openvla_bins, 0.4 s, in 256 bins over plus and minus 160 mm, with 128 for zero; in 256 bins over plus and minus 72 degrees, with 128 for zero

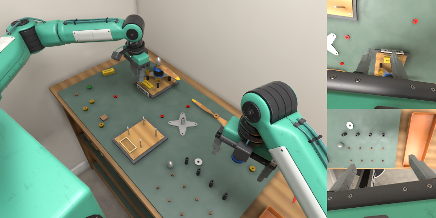R 184 132 559, -2 67 74, 80 45 -40, 110. L -105 -134 921, -2 67 74, -63 -58 51, 39. Base. Camera 769, 1 -67 -74

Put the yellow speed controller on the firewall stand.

128 128 128 128 128 128 255 79 103 185 127 133 134 90 128 128 128
